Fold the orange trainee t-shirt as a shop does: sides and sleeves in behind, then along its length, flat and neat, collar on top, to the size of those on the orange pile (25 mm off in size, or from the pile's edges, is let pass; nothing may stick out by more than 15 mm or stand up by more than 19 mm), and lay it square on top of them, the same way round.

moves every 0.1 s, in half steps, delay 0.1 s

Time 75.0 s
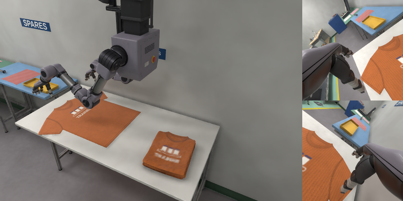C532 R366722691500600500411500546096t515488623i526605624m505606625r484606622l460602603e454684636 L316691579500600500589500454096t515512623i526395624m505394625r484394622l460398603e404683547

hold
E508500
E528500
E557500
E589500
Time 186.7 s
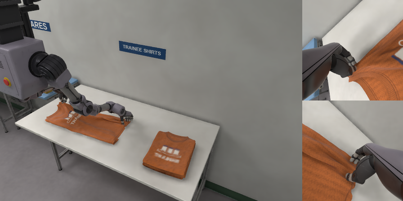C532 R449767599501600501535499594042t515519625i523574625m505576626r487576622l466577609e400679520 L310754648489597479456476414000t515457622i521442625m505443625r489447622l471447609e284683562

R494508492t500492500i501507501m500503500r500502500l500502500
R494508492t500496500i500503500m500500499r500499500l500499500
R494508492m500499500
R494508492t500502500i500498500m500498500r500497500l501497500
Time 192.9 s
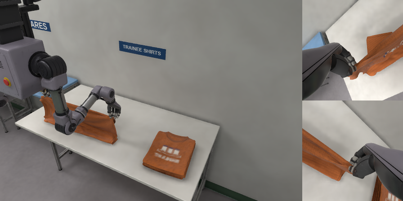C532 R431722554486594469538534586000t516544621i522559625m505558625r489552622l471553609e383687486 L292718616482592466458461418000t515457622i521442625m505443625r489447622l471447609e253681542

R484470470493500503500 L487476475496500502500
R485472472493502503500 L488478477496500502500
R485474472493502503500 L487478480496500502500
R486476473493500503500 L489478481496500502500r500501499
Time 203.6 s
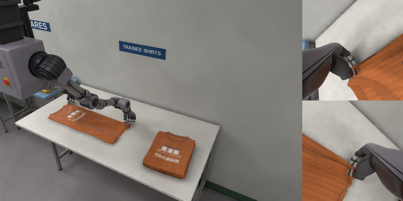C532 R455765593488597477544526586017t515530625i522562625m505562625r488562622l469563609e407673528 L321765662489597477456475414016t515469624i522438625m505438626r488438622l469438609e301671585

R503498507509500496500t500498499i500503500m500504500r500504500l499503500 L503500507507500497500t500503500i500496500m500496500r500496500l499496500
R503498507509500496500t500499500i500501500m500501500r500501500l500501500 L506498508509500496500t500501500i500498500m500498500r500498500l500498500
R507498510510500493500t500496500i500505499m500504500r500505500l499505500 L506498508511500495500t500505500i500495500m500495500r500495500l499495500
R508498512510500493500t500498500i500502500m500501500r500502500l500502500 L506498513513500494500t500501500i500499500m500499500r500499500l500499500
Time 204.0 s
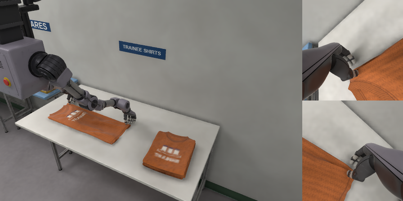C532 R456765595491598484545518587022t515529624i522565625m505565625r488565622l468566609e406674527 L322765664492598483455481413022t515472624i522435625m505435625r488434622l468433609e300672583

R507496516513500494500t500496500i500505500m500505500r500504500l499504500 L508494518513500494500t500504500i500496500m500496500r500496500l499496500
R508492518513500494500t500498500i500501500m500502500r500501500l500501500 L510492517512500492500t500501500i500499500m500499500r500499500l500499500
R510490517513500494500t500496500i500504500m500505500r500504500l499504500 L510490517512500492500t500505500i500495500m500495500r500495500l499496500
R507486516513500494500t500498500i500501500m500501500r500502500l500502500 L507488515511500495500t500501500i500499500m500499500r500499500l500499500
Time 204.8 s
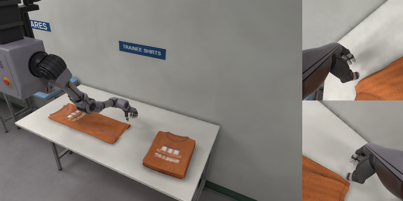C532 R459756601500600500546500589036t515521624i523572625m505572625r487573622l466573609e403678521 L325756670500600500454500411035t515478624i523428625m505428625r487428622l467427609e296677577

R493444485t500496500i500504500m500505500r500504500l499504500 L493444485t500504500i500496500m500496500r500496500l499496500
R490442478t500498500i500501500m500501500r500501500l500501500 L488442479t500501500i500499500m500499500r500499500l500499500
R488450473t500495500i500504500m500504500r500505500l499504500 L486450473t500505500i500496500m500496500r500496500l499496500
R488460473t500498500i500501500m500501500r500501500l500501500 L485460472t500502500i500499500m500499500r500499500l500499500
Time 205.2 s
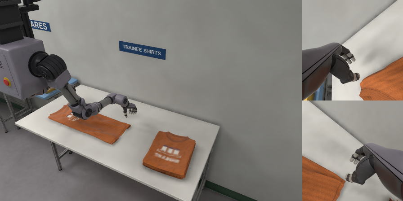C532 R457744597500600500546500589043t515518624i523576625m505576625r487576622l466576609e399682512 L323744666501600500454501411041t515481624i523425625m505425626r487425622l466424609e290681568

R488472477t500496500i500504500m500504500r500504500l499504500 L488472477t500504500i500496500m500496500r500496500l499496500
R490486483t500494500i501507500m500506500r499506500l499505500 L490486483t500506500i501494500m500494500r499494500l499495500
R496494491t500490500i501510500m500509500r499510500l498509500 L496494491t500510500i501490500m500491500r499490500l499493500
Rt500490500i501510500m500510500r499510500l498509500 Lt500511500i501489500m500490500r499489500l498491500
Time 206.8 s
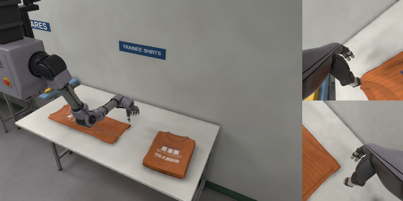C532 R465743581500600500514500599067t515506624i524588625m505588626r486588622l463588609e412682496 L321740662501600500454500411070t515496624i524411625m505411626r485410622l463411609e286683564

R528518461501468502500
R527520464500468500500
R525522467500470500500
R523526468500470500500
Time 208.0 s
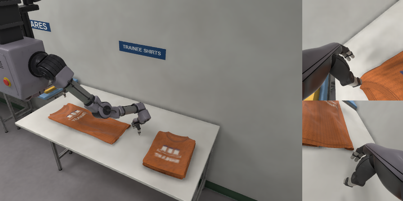C532 R477759563500600500455500589067t515506624i524588625m505588626r486588622l463588609e433669504 L321740662501600500454500411070t515496624i524411625m505411626r485410622l463411609e286683564

hold
R499502498500500500500
R500500500
hold
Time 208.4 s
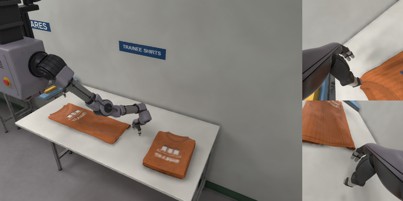C532 R477759562500600500454500589067t515506624i524588625m505588626r486588622l463588609e433669505 L321740662501600500454500411070t515496624i524411625m505411626r485410622l463411609e286683564

R499498498t500503500i500498500m500498500r500498500l501497500 L498500496t500497500i500501500m500502500r500501500l500501500
R495494494500506500500t500505500i500495500m500495500r500495500l501495500 L492500482t500494500i500505500m500505500r500504500l501505500
R488486488500514500500 L482502464l501504500
R476482480502518499500t500505500i500498500m500499500 L475504450t500495500i500505500m500505500r500504500l500501499
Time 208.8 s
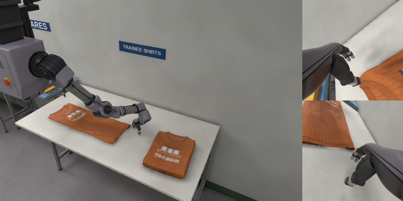C532 R476757561500600500459500591059t515510624i524584625m505584626r486584622l464583609e431672498 L319740658501600500454501411061t515491624i524414625m505415626r486413622l465418611e284684560

R470480478502520499500t501513499i500494500m500497499 L472504442502500499500t500496500i500502500m500501500r500504500l500499498
R465480476503524501500t501500500i500499500m500499500 L469504435t501488499i500506500m500503499
R461480472503526501500t500497500 L466508430t500499500i500501500m500501500l499496498
R455480468503528501500 L465508428502500499500t500502500l500499499
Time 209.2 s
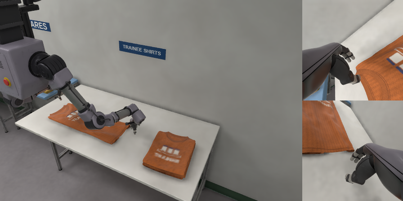C532 R468753556500600501475499597053t515514624i524581625m505582625r486583622l464583609e424677479 L312741645501600501454502411049t516483624i524419625m505418625r486417622l464417609e276686547

R450480468504530498500 L464508424
R442486465504532498500 L460512421502500499500
R436488461503532501500 L460512421
R433492458503532501500 L463514422502500499500
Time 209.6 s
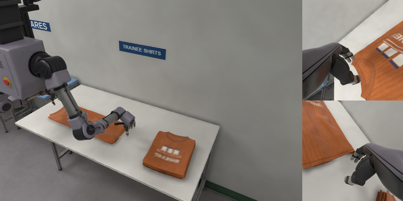C532 R456749548501600503498497600056t515512624i524582625m505582626r486583622l464583609e413678461 L304743628501600503454504411055t515488624i524418625m505418626r486417622l465418609e265684530

R431496459503532501500 L465514426
R427500458503532501500 L464516429
R427504458502530499500 L465516432502500499500
R427504460502528499500 L469516437
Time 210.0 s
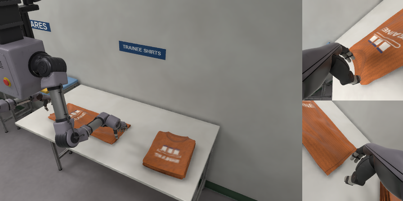C532 R441749539501600505522495598056t515512624i524582625m505582626r486583622l464583609e394678449 L296746613502600505455505411055t515488624i524417625m505418626r486417622l465418609e257679516

R427508460502526499500 L471518441
R433510462502524499500 L475516450502500499500
R436510465502522499500 L477514453
R445510470502518499500 L480514461
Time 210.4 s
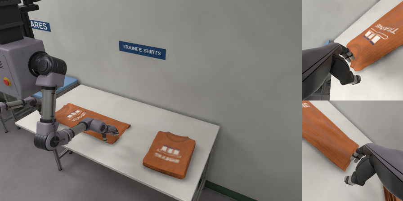C532 R426750531503600506539494592056t515512624i524582625m505582626r486583622l464583609e373675444 L290750601502600506455506411055t515488624i524417625m505418626r486417622l465418609e252674506

R454510477502514499500 L484510470
R472506486500508500500 L493506484
L498502495
hold
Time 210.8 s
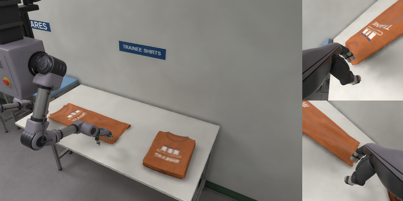C532 R420751528503600506546493589056t515512624i524582625m505582626r486583622l464583609e363673444 L288751597503600506455506411055t515488624i524417625m505418626r486417622l465418609e251672503

R501500502500500500500
R500502500
hold
B501500500
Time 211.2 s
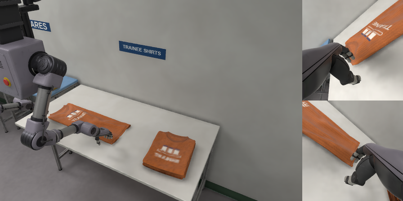C532 R420751528503600506546493589056t515512624i524582625m505582626r486583622l464583609e363673444 L288751597503600506455506411055t515488624i524417625m505418626r486417622l465418609e250672503

B510500500
L500500500502500499500 B525500501
B538500501
B541500501
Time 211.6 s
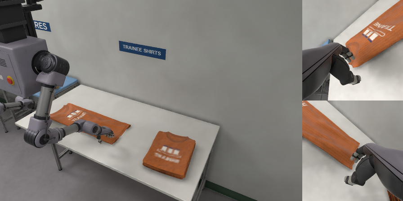C532 R424751536504600506545493589056t515512624i524582625m505582626r486583622l464583609e368673452 L292751605503600507455507411055t515488624i524417625m505418626r486417622l465418609e255672511

B535501501
B519501501
hold
hold
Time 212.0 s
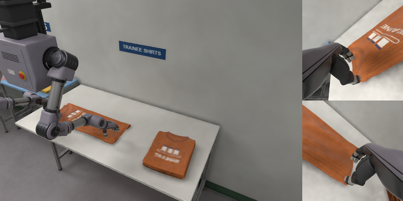C532 R428751546503600506545493589056t515512624i524582625m505582626r486583622l464583609e372673462 L297751614503600506455507411055t515488624i524417625m505418626r486417622l465418609e259672520

R498500496
hold
hold
hold
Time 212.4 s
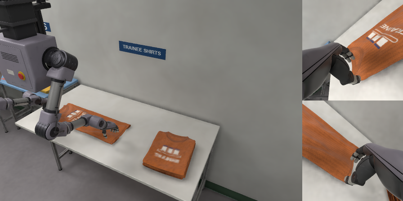C532 R428751545503600506545493589056t515512624i524582625m505582626r486583622l464583609e372673461 L296751613503600506455507411055t515488624i524417625m505418626r486417622l465418609e259672519

R500508500 L500508500
R500518500 L500518500
R501524497 L502524499
R501528497 L502528499
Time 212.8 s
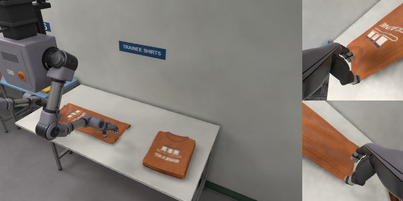C532 R428755545503600506545493589056t515512624i524582625m505582626r486583622l464583609e373674462 L296755613503600506455507411055t515488624i524417625m505418626r486417622l465418609e260673520

R501530497 L502530499
R501528497 L503530501500502500500
R501526497 L503526501
R501520497500502500500 L500522500
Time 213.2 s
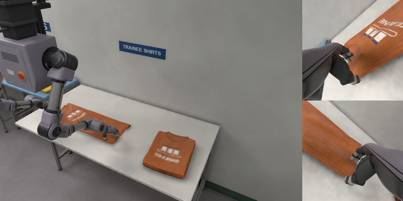C532 R428761544503600506545493589056t515512624i524582625m505582626r486583622l464583609e374675464 L297761613503600506454507411055t515488624i524417625m505418626r486417622l465418609e263675522

R500510500
R500504500 L500504500
L500500500
hold
hold
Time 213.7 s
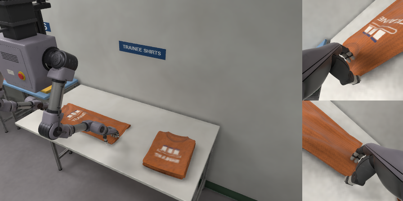C532 R428762544503600506546493589056t515512624i524582625m505582626r486583622l464583609e374675464 L297762613503600506454507411055t515488624i524417625m505418626r486417622l465418609e263675523

R497508499 L498508496
R498514496 L498514495
R498518496 L498516496
R500516500 L500516500
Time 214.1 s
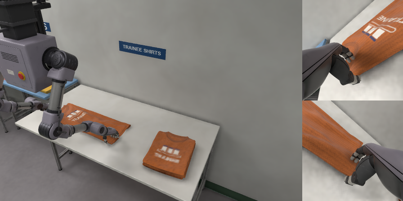C532 R428764544503600506546493589056t515512624i524582625m505582626r486583622l464583609e374676465 L296764613503600506454507411055t515488624i524417625m505418626r486417622l465418609e264675523

R500516500 L501516502
R500514500 L500514500
R499512498 L500510500
L499512498
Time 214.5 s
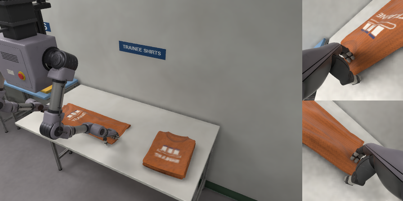C532 R428767544504600507546492589056t515511624i524581625m505582625r486583622l464583609e375676466 L297767613503600506454507411056t515489624i524417625m505418626r486417622l465418609e265676524

L499510498
R498508496 L498506496
R498506496t500500501m500501500 L498504496t500499501
Ri500502501
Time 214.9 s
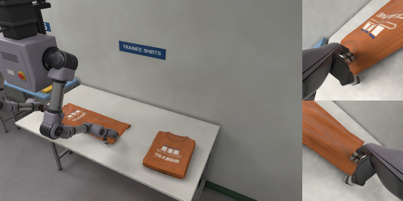C532 R428767544504600507546492589055t515511624i524581625m505582625r486583622l464583609e375676466 L297767613503600506454506411056t515489624i524417625m505418626r486417622l465418609e265676524

R498504496 L499504498t500500501i500501500
Ri500502500
Ri500502500m500501500
R499506498 L499504498
Ri500502500
Rt500500499
hold
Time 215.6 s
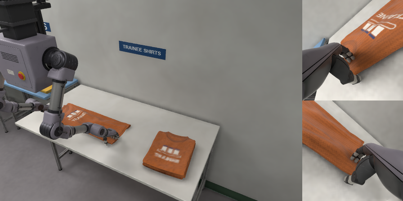C532 R428767544504600507546492589056t515511624i524582625m505583625r486583622l464583609e375676466 L297767613503600506454507411055t515488625i524418625m505418626r486417622l465418609e265676524

hold
Lt500501500
hold
Rt500502500i500499500m500498500r500498500l500498500 Lt500500499i500502500m500502500r500502500l500502500
Rt500503500m500499500r500495500l501496500 Lt500498500m500501500r500505500l501504500
R499506498t500510500i500495500m500498500r501494500l501495500 Lt500490499i500505499m500503499r501507500l501506500
Rt500501500i500499500m500499500r500499500l500499500 L499504498t501482498i499509499m500505499l501505500
R498506496t500507500i500496500m500497500r500497500l501498500 Lt501481497i499509499m500506499r500504500
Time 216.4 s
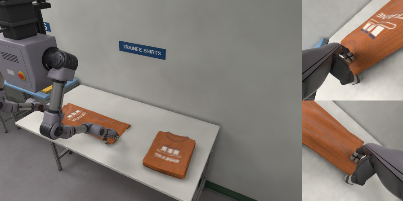C532 R428767544504600507546492589049t515517624i524581625m505581625r486578622l465578609e375676466 L296767613503600506454506411050t515486624i523421625m505420625r487423622l466423609e265676524

Rt500498500i500499500m500499500r500501500l500501500 Lt500503501i500499501m500501501r500498500l500498500
Rt500501500i500496500m500496500r500498500l500498500 L500502500t499509502i500498501m500501501r500499500l500499500
R498508495t500503500i500497500m500499500r500497500l501497500 L499504498t499509502i500497501
Rt501514498i499492500m500496500 Lt499506501m500501500
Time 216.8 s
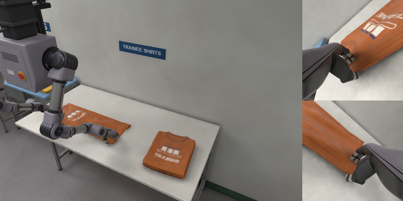C532 R428767544504600507546492588047t515517624i523580625m505579625r486578622l465578609e375676466 L297767613503600507454507411039t515478624i523424626m505423626r487423622l466423609e265676524

Rt502524495i499487499m500494499r500497500 Lt499506500i500499500
Rt502527492i499483497m500491498r500497500l501497500 Lt499503501i500502500m500502500r500502500l500502500
Rt501518495m500492499r500495500l501495500 Lt500504501r500503500
Rt500504500i499491499m500495500r501494500l501494500 Lt500501501i500502500r500502500l500502500
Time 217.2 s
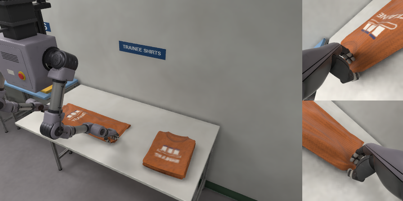C532 R428767545504600508546492588014t517542619i523569624m505572624r487573622l466574609e375676466 L297767613503600507454507411039t515479624i523425626m505425626r487424622l466424609e265676524

Rt499494503i500496501r501494500l501494500 Lt500499500i500502500r500504500l501504500
Rt499493503r500495500 Lt500491498i500506499m500503499r501506500l501507500
Rt499492502i500499500r500498500 Lt501479494i499512497m500507498r501506500
R497508493t499490503i500501501m500500501r500502500l500502500 Lt503470490i499517496m500510497
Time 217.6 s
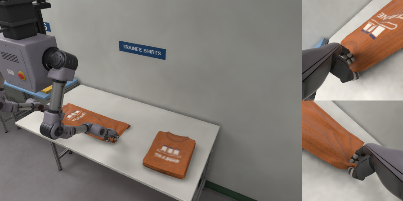C532 R428767545504600507546492588015t516538621i522567625m505569624r488566622l468567609e375676466 L297767613503600506454507411032t515475624i523428625m505427625r487430622l467429609e265676524

Rt499487503i500503501m500501501r500504500l499503500 L499502498t502477492r500503500l501503500
R497506493 L498502496t501492498i499508499m500505500r500504500l501504500
Rt500494501 L498504496t500503503i500504500m500502501r500505500l501505500
R498508496i500502501l500501500 L497506499t499506503i500503500r500505500l501504500
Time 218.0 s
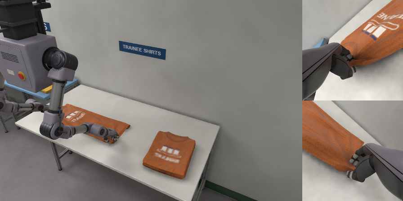C532 R428766544504600507546492588029t515525624i522569625m505570625r487570622l467570609e375676466 L297767613503600507454507411004t517455619i522437624m505435624r488434622l468434609e265676524

Ri500502501 Lt499506503i500502500r500505500l501504500
Ri500503501 L498506496498500501500t499506502i500501500
R498506495m500501501 Lt499505502i500499501m500500501
Rt500502500i500500501m500499501r500498500l500498500 Lt500504502l500501500
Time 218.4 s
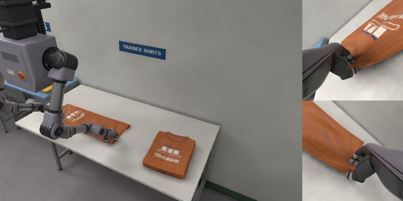C532 R428766544504600507546492589030t515524625i522568625m505570625r487570622l467571609e375676466 L297767613504600507454508411011t516463622i522438624m505437624r488439622l469439609e265676524

Rt500504499i500499500m500499500r500496500l501496500 Lt500505501i500498501m500499501r500499500l500499500
Rt501510498i500495499m500497499r501494500l501494500 Lt500507501i500496501m500497501r500495500l499495500
Rt500501500i500499500r500500499l500499500 Lt500509501i500495501m500496500r499493500l498493500
Rt500498501r500502500l500502500 L498506496t499508501i501494501l499494500
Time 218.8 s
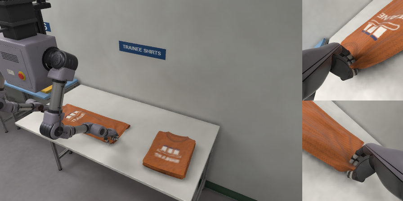C532 R428766544504600507546492588022t515531623i522567625m505568625r488565622l468566609e375676466 L297767613504600507454508411017t516468623i522437625m505435625r488436622l468435609e265676524

Ri500501500m500499500 Lt499508501m500497500
Rt500500501i500499500r500499500l500499500 L498506496t499505502i500497501m500500501r500501500l500501500
Rt500504499i500498500r500496500l501496500 Lt500499500i500500501r500504500l501503500
Rt501512497i500494499m500498499r501494500l501494500 Lt500492498i500504499m500502499r500505500l501505500
R498508495t501517495i499491498m500496499 L497506497t501485496i499508498m500504498r500504500l501505500
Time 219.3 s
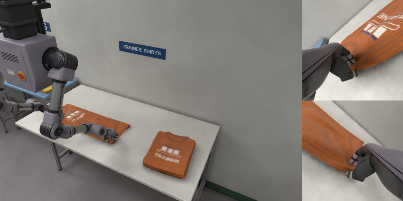C532 R428766544504600507546492588023t515529624i522567625m505567625r488565622l468566609e375676466 L297767613503600506454507411021t515470624i522434625m505433626r488435622l468434609e265676524

Rt501515495i499490498m500496499 Lt501485496i499508498
Rt502519492i499487496m500494498r500498500 Lt502482493i499511497m500505499
Rt502514495i499489497m500495499r500498500l500499500 Lm500505499r500502500l500501500
Rt501509496i499491497l500498500 Lt501491497i499508498m500504500l500501500
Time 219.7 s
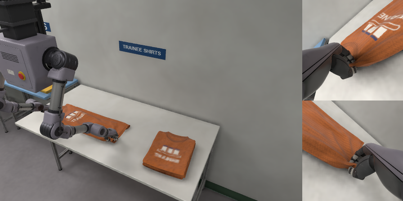C532 R429766545504600507546492588004t516543620i522562624m505563624r488561622l469562609e375676466 L297767613504600507454507411004t516457620i522439624m505437624r488438622l469438609e265676524

Rt501506498i499492498m500497500r500498500 L498506495t501496499i499506499m500502500r500503499l500502500
Rt500502500i500494499r500498500l500498500 Lt500499500i500505499m500501500
Lt500500501r500503500l501502500
Rt500507498i499492498m500496499r500498500l500498500 Lt500500501i500504499
Rt501511496i499490497m500495499 Lt500497500i500505499m500502500r500502500
Rt502517492i499487496m500493498r500498500 Lt501487495i499510497m500505499l500501500
Rt502518491i499486495l500499500 Lt502481491i499514495m500507498l500501500
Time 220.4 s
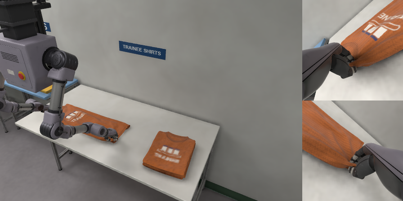C532 R429766545504600507546492588003t516543621i522561625m505561625r488558622l469559609e375676466 L297767613504600507454508411003t516457622i522440625m505440625r488442622l470441609e265676524

R497506493t502519491i499485495m500493497 Lt503479490i499515495r500502500l500502500
Rm500493497l500499500 Lm500507498
R497508493t502520490i499484494r500499499l500499500 Li499516495
Rm500492497r500498499l500499500 Lt503479489i499516494m500507497r500502499l500501500
Rl500499500 Lt503478489i499517494m500508497r500503499l500501500
Ll500502500
Rr500499500
L498506495t503477489
hold
Lr500503500
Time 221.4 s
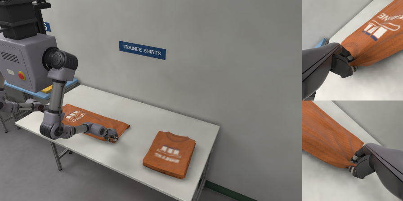C532 R428766545504600507546492588003t516543621i522561625m505561625r488556622l470557609e375676466 L297767613504600507454508411001t516457622i522440625m505441625r489445623l470445609e265676524

Li499518493
Lm500508496
Ll500501500
hold
R497506493 L498504495
R499496494495498502500 L496492495496500502500
R503484497493498503500 L494478496495500502500
R503472501495500502500t502521490 L496466500m500508497
